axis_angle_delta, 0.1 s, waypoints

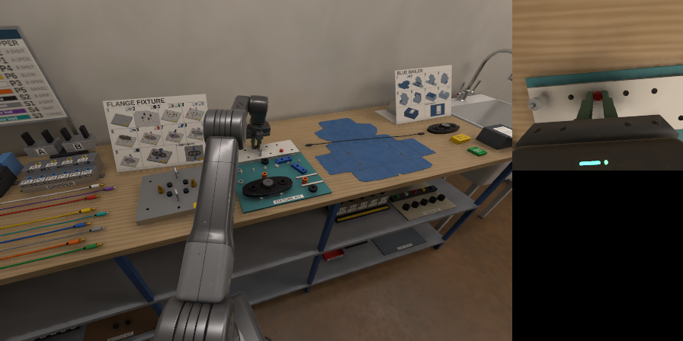R 714 -440 42, 20 -3 -98, -17 -99 0, 16. Camera -91 -40 627, 69 -34 -63, -45 -89 0

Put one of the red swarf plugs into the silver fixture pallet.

position: 0.0 0.2 2.3; rotation: -0.51 -0.86 0.01 0.6; gripper: 0.7
